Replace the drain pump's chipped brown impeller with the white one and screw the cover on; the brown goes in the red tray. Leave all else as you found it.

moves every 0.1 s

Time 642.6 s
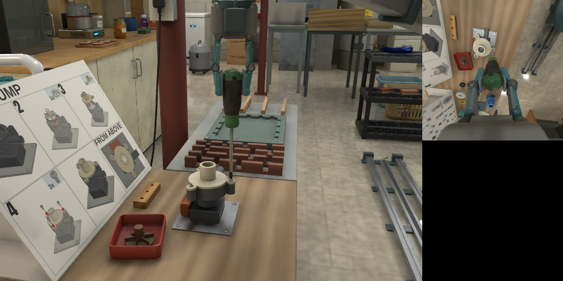C521 R508536415500600500600500491032e531487422

R499502500500577500500
R499502500500578500500
R499502500500578500500
R499502500500578500500
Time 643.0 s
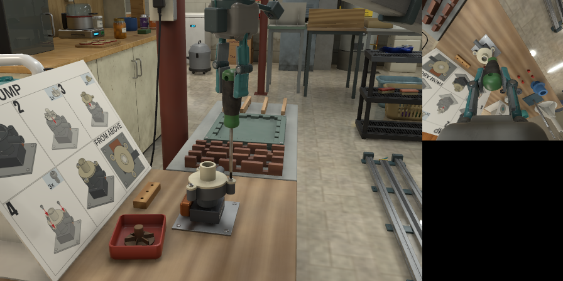C521 R508536415500600500556501417032e531487422

R499502500499578500500
R500502501499578500500
R500502501499578500500
R500502500500578500500
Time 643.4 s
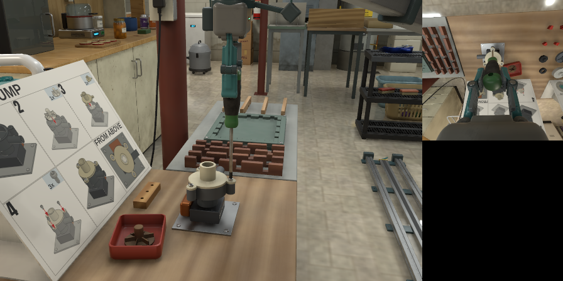C521 R508536416500600500470500405032e531487422

R500502500500578500500
R500502500500577500500
R500502500499577500500
R500502500499578500500
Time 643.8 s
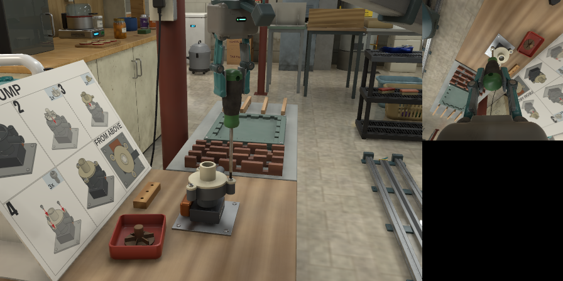C521 R508536416500600500407500463032e531487422

R500502500500578500500
R500502500500578500500
R500502500500578501500
R500502500500578501500
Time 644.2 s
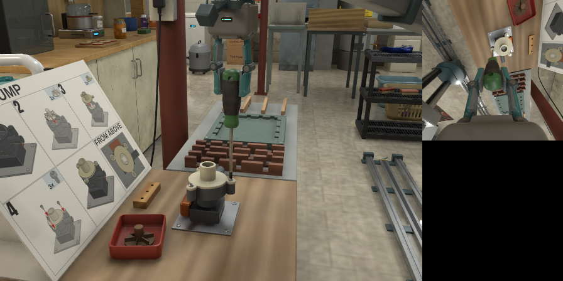C521 R508537416500600500413500549032e531487422

R500502500500574501500
R500499500500553500500
R500496500500525500500
R500495500500486500500
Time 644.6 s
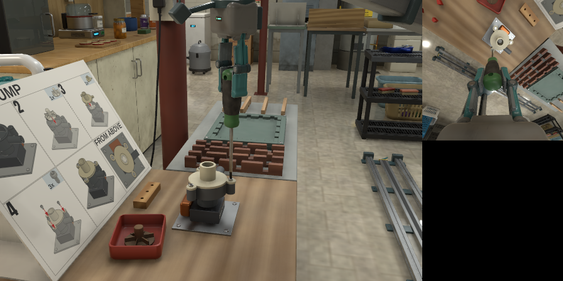C521 R508536416500600500451500587032e531486423

R500495500500454501500
R499498500500434501500
R499499500500426500500
R499500500500424500500
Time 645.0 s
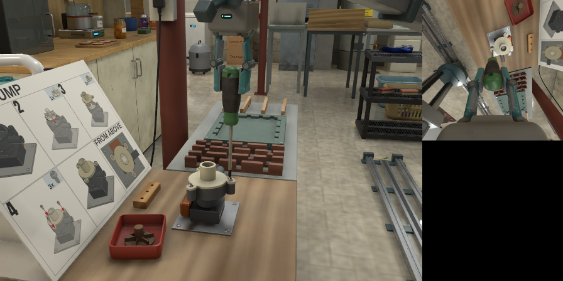C521 R508535416500600500405500532032e531486423

R499500500500423500500
R500500500500423500500
R500500500500423500500
R500499499500423500500
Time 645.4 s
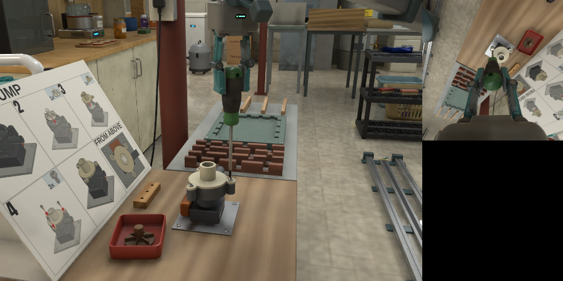C521 R508535416500600500415500447032e531486423

R499499499500423500500
R499499499500423500500
R500500499500423500500
R500500500500424500500
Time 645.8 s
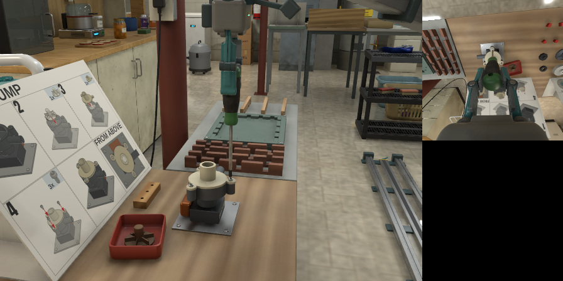C521 R508535415500600500489500401032e531485422

R501500500501424500500
R501500500501423500500
R501500499500423500500
R500500499500423500500
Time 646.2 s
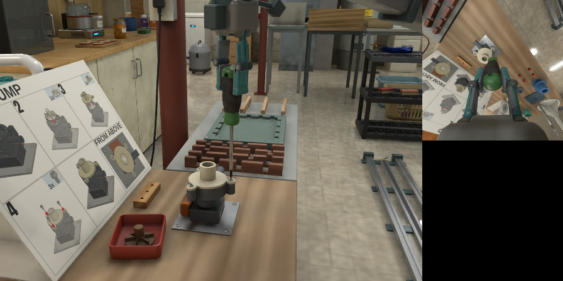C521 R508535415500600500570500429032e531486422

R500500500500423500500
R500500500500423500500
R501499500500423500500
R501499500500423500500
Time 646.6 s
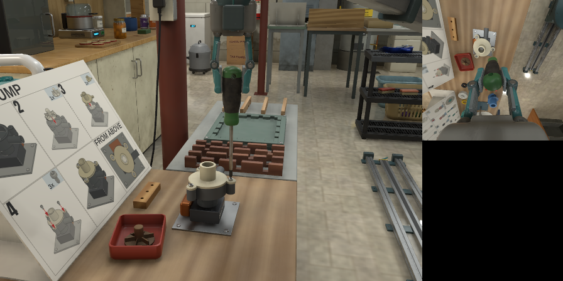C521 R508535415500600500600500510032e531486422

R501499500500427500500
R501500500500448500500
R500500500500472500500
hold
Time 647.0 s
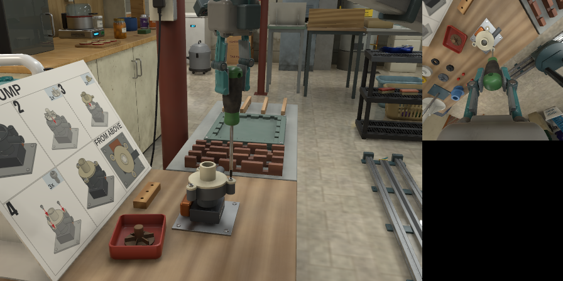C521 R508535415500600500579500561032e531486422

hold
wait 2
R500504501
R501508501500502500500
R500508501500517500500
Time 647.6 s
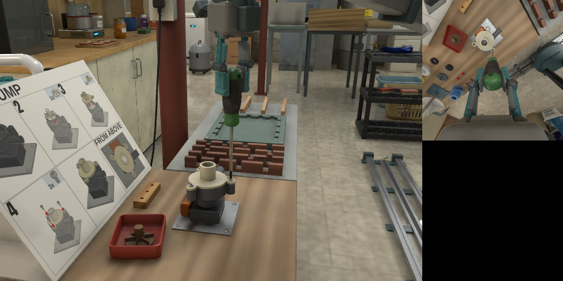C521 R508536415500600500579500562032e531486422

R500505500500533500500
R500504499500546500500
R499504499500551500500
R499504499500553500500
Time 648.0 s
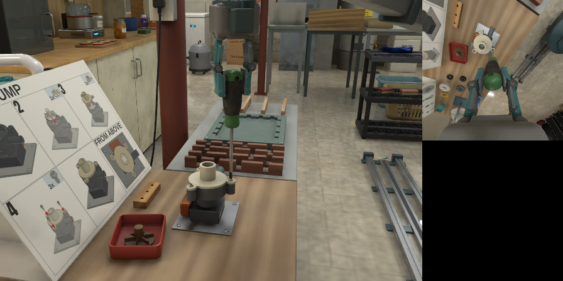C521 R509537415499600500597500523032e532487422

R499504500500553500500
R499504500500553500500
R499504500500553500500
R499504500500554500500
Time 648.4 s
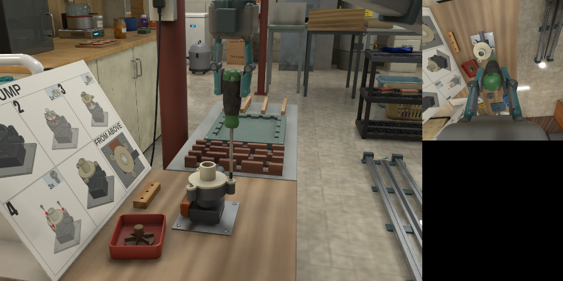C521 R508537415500600500593501463032e531487422

R499504500500554500500
R499504500500554500500
R499504500500553500500
R499504500499553500500
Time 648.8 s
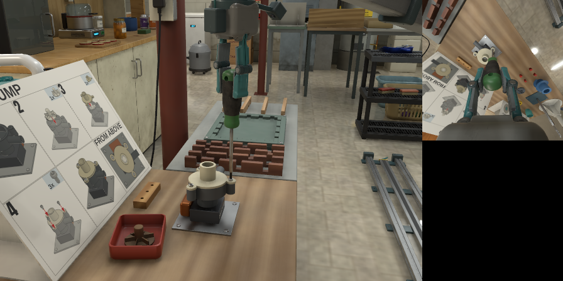C521 R508537415500600500554501416032e531487422

R499504500499553500500
R499504500499553500500
R499504500500553500500
R500504500500553500500
